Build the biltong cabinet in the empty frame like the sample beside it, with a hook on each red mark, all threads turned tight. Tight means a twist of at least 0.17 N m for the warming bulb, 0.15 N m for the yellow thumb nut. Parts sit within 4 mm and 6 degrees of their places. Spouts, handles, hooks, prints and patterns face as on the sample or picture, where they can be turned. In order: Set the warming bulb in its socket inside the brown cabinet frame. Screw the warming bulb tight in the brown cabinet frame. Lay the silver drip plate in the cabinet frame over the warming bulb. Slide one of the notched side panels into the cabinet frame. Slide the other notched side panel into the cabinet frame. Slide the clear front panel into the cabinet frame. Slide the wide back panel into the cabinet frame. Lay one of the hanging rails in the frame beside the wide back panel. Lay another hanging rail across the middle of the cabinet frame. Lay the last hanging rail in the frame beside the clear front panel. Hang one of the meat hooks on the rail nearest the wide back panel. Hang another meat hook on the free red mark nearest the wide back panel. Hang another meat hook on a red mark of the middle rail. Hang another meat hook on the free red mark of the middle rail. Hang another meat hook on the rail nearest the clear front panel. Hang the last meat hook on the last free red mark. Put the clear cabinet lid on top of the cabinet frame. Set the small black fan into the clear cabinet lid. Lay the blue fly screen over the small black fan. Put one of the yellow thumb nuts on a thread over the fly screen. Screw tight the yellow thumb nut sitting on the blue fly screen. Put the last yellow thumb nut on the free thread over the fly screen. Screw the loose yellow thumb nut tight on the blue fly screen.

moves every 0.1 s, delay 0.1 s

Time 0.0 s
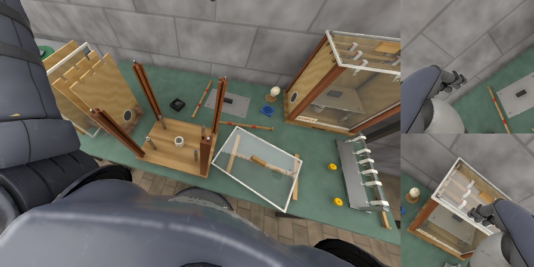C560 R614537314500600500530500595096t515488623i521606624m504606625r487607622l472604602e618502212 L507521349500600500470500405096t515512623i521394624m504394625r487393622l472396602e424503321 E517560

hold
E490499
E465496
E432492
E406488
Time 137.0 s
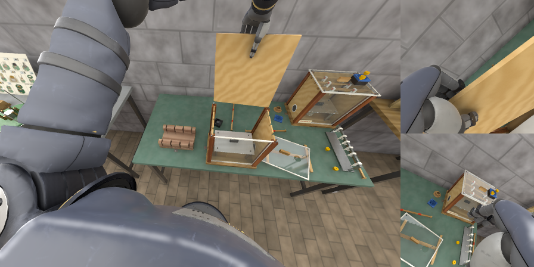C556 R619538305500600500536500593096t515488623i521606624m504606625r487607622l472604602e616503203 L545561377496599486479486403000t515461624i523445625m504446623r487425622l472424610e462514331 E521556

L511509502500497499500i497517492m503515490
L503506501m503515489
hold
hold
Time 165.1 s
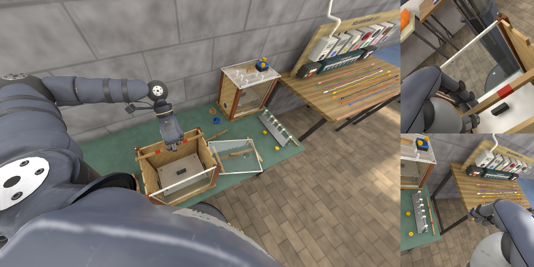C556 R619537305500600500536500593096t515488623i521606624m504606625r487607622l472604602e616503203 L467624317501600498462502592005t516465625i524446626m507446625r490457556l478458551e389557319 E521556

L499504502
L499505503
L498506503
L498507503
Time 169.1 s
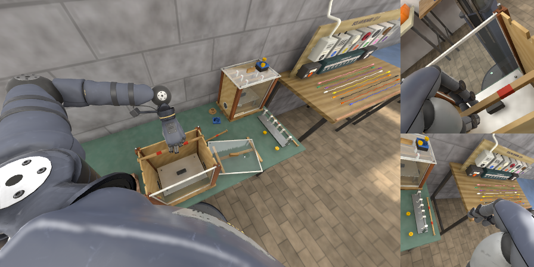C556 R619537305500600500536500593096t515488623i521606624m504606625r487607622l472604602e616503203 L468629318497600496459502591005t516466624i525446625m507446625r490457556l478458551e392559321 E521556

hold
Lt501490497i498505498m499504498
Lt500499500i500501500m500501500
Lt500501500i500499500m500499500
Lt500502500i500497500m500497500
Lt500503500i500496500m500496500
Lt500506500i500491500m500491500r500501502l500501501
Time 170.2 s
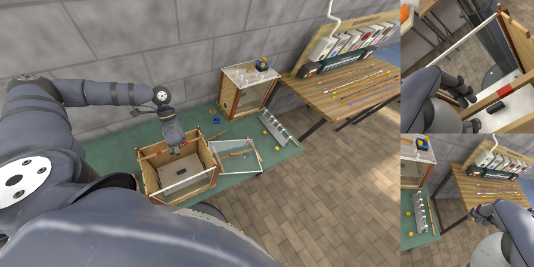C556 R619537305500600500536500593096t515488623i521606624m504606625r487607622l472604602e616503203 L467629318497600496459502591021t515472625i524436626m507435626r490459560l478461554e392559321 E521556

Lr500501505l500500503
Lr500500502
Lr500500502l500500502
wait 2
L500493500t500506500i500494500m500494500
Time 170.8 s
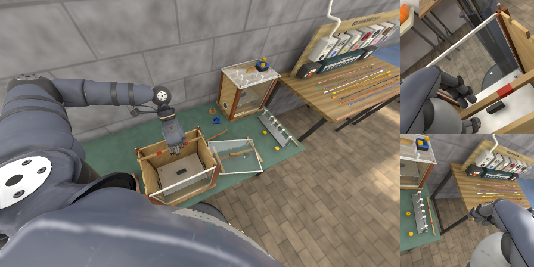C556 R619537305500600500536500593096t515488623i521606624m504606625r487607622l472604602e616503203 L467629318497600496459502591020t515470625i524436626m506435626r490459565l478461559e392559321 E521556

L500484501500499500500t500512500i500489500m500489500
L501477502500497500500
L504474505500494500500e496488498
L509479512501490500500m500498499
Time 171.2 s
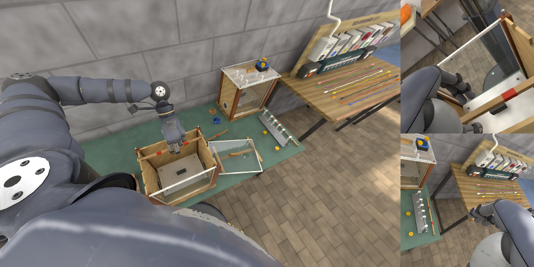C556 R619537305500600500536500593096t515488623i521606624m504606625r487607622l472604602e616503203 L468624318497600496457502590039t515480625i524427626m506426626r490459566l478461559e390557320 E521556

L514486519501487500500
L515492524500485500500
L512494526500484499500
L507496527501483499500
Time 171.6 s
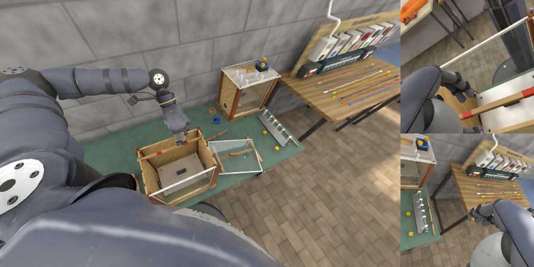C556 R619537305500600500536500593096t515488623i521606624m504606625r487607622l472604602e616503203 L473617325497600497442501581043t515482625i524425626m506424625r490459566l478461559e391554321 E521556

L502497526502483499500
L498497526502483500500
L496497527501483500500
L496496529501483500500
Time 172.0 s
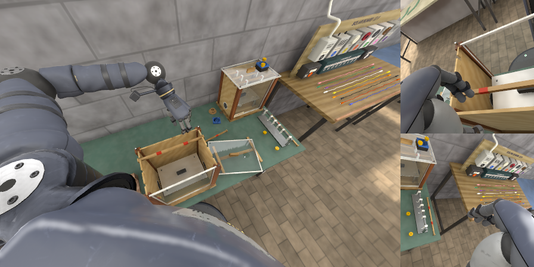C556 R619537305500600500536500593096t515488623i521606624m504606625r487607622l472604602e616503203 L475615337499600498423501564043t515482625i524425626m506424625r490459566l478461559e391554320 E521556

L496496529501483500500
L497495527501486500500e498494499
L498494525502489499500
L500494519501492500500
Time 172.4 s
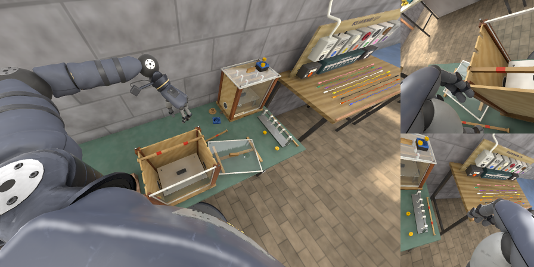C556 R619537305500600500536500593096t515488623i521606624m504606625r487607622l472604602e616503203 L473613349500600499410500544043t515482625i524425626m506424625r490459566l478461559e389553319 E521556

L501495513501495500500
L501496507
L500498503500499500500
L500500500
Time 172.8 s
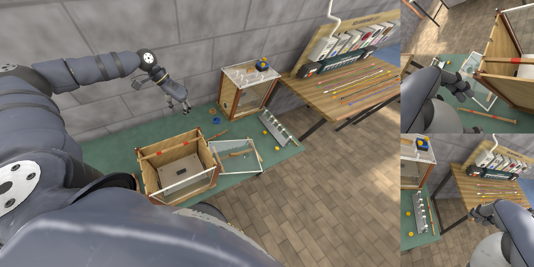C556 R619537305500600500536500593096t515488623i521606624m504606625r487607622l472604602e616503203 L473611356500600500407500536043t515482625i524425626m506424625r490459566l478461559e390552320 E521556

hold
hold
B500500495
B500500486
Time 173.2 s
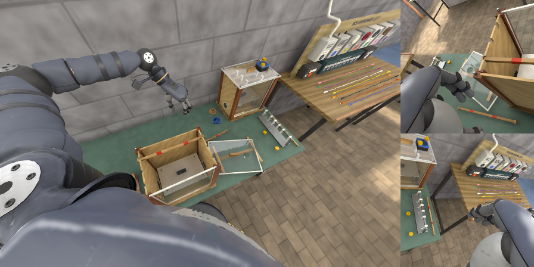C556 R619537305500600500536500593096t515488623i521606624m504606625r487607622l472604602e616503203 L473611356500600500407500536043t515482625i524425626m506424625r490459566l478461559e390552320 E521556

B500500474
B500500464
R502500498 L502499499 B500500456
R502500498 B500500448
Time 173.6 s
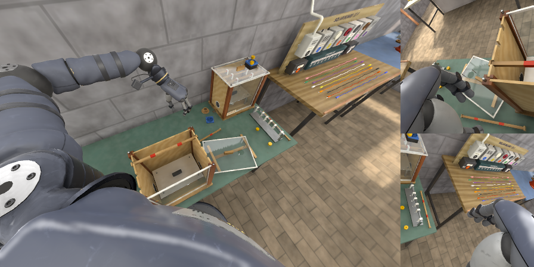C556 R619537305500600500536500593096t515488623i521606624m504606625r487607622l472604602e617503205 L473611356500600500407500536043t515482625i524425626m506424625r490459566l478461559e389552318 E521556

L502500500 B500500440
L501500500500501500500 B499500434
R501500499 B499500429
B499500424
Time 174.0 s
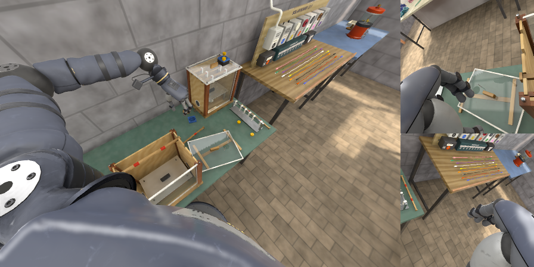C556 R620537305500600500536500593096t515488623i521606624m504606625r487607622l472604602e617503206 L473611356500600499407500536043t515482625i524425626m506424625r490459566l478461559e388552318 E521556

B499500420
B499500419
B499500419
L500500500 B499500421
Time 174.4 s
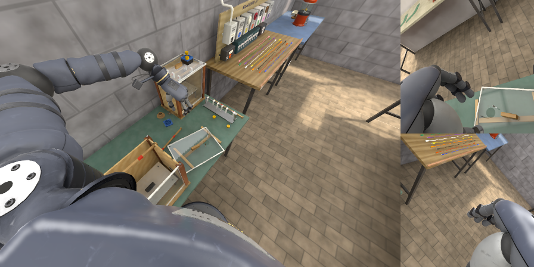C556 R620537305500600500536500593096t515488623i521606624m504606625r487607622l472604602e617503207 L473611356500600499407500537043t515482625i524425626m506424625r490459566l478461559e388552317 E521556

B499500423
B499499427
B498499432
B498499438
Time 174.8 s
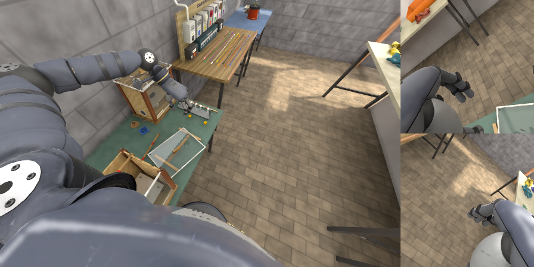C556 R620537305500600500536500593096t515488623i521606624m504606625r487607622l472604602e617503206 L474611356500600499407500536043t515482625i524425626m506424625r490459566l478461559e388552318 E521556

B499499445
B499499453
R499500501 L499500500 B499499463
B499499472
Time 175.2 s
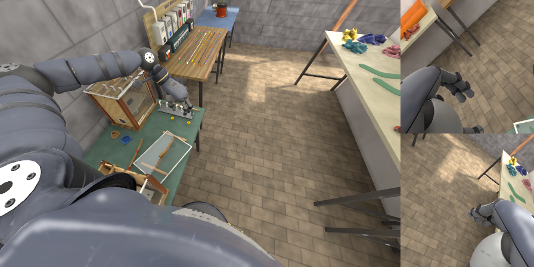C556 R620537305500600500536500593096t515488623i521606624m504606625r487607622l472604602e616503205 L473611356500600499407500536043t515482625i524425626m506424625r490459566l478461559e389552319 E521556

R498500501 L498500500 B500499482
R498500501 L498500500
L498500500500499500500 B502499499
B508499501
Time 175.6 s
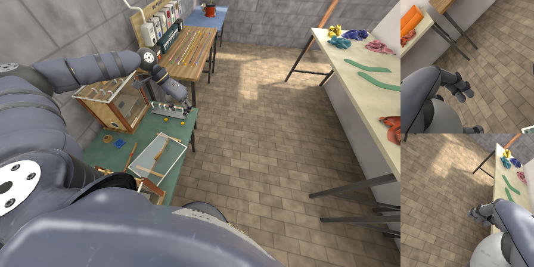C556 R619537305500600500536500593096t515488623i521606624m504606625r487607622l472604602e616503203 L473611356500600500407500536043t515482625i524425626m506424625r490459566l478461559e390552321 E521556

B516499502
R502501503 B523499506
B529500510
B535500511
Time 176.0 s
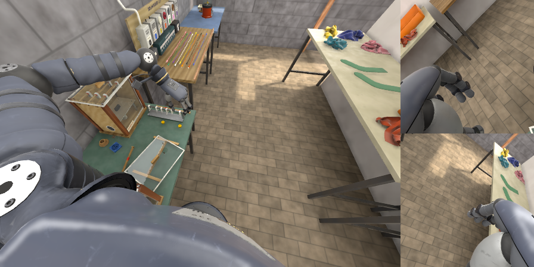C556 R619537305500600500536500593096t515488623i521606624m504606625r487607622l472604602e616503203 L473611356500600500407500536043t515482625i524425626m506424625r490459566l478461559e390552319 E521556

B542500511
B547501510
B552501511
B557502510
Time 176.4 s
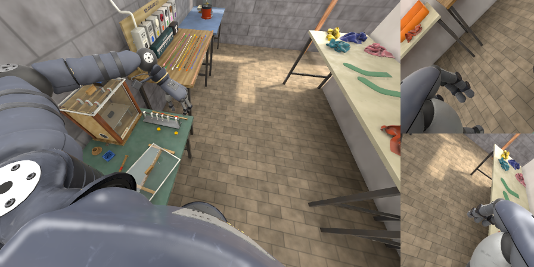C556 R619537306500600500536500593096t515488623i521606624m504606625r487607622l472604602e615503201 L473611356500600500407500536043t515482625i524425626m506424625r490459566l478461559e390552318 E521556

B561502508
B565502506
B568502504
B570502504
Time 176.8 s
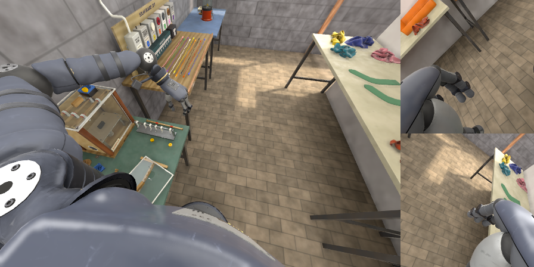C556 R619537305500600500536500593096t515488623i521606624m504606625r487607622l472604602e615503200 L473611356500600500407500536043t515482625i524425626m506424625r490459566l478461559e389552317 E521556

B571502503
B573502501
B574502500
B573501498
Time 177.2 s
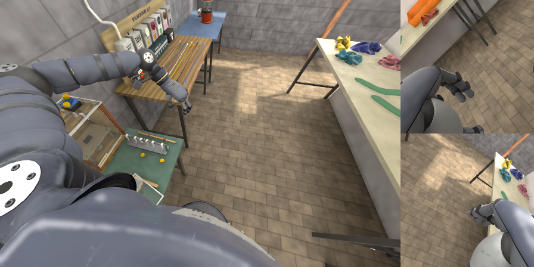C556 R619537305500600500536500593096t515488623i521606624m504606625r487607622l472604602e615503200 L473611356500600500407500536043t515482625i524425626m506424625r490459566l478461559e389552317 E521556

B572501498
B571501499
B569501499
B565501498
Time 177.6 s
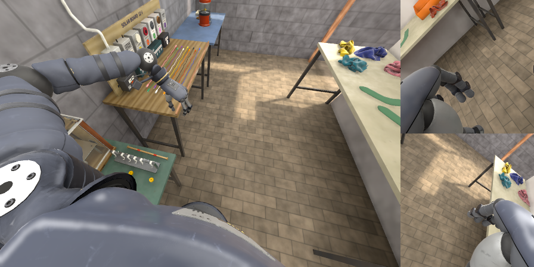C556 R619537305500600500536500593096t515488623i521606624m504606625r487607622l472604602e615503200 L473611356500600499407500536043t515482625i524425626m506424625r490459566l478461559e389552317 E521556

B562501499
B558501499
B554501499
B549500499
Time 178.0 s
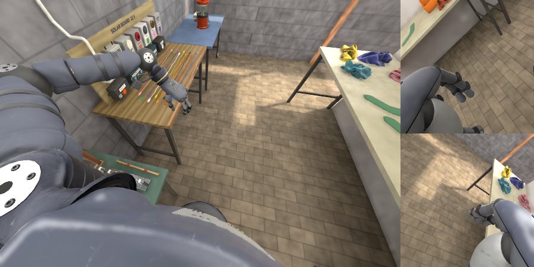C556 R619537305500600500536500593096t515488623i521606624m504606625r487607622l472604602e615503200 L473611355500600499407500536043t515482625i524425626m506424625r490459566l478461559e389552317 E521556

B543500498
B537500499
B531500500
B525500500
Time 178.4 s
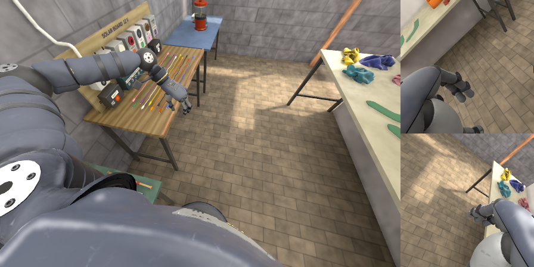C556 R619537305500600500536500593096t515488623i521606624m504606625r487607622l472604602e615503201 L473611355500600499407500536043t515482625i524425626m506424625r490459566l478461559e389552318 E521556

B518500500
B511500500
hold
B501500505
